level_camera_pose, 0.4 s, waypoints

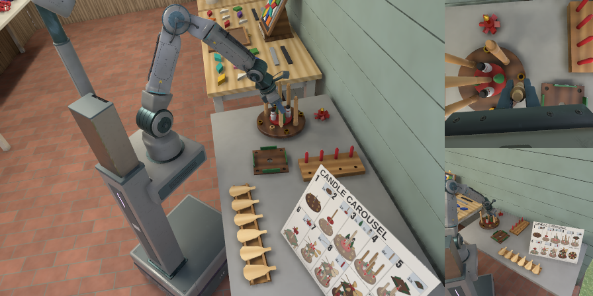R 134 862 1145, 41 91 5, 13 0 -99, 18. Base. Camera 1027, -10 67 73, 99 14 0
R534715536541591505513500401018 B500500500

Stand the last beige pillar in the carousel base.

R524719545541591506514500401001
